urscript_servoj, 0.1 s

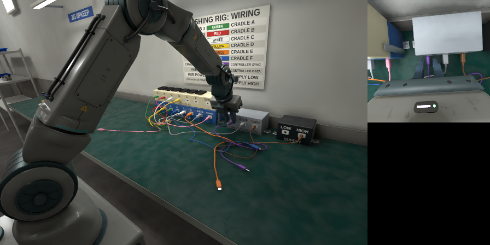R joints 17 36 13 94 -10 26 -1, 696 -69 54, 42 0 -91, 1 -100 0, 21. Torso joints 461. Base. Camera 22 -413 382, 68 61 -40, 64 -77 -9
servoj([0.2953, 0.6282, 0.2346, 1.6393, -0.1741, 0.4568, -0.0101])
rq_move(207)
set_torso([0.461])
set_base([0.000, 0.000, 0.0000])

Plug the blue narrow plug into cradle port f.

servoj([0.3016, 0.5558, 0.2284, 1.6797, -0.2074, 0.4874, 0.1010])
set_base([0.000, 0.000, 0.0002])
